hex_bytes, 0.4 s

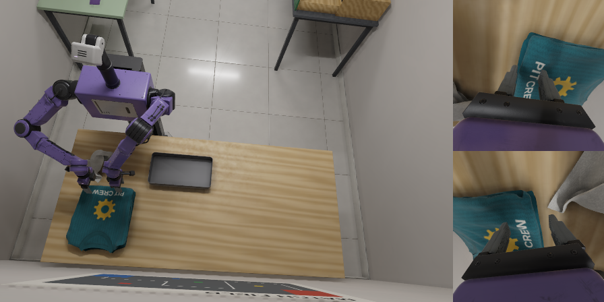R -614 1578 401, -1 98 -21, 7 21 98, 80. L -455 1579 394, -1 98 -21, -1 -21 -98, 45. Base. Camera 2479, 9 92 37, 100 -10 0

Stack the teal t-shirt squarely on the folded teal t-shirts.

86577F6287B5815B2125885687B62784182F4E3264800800800
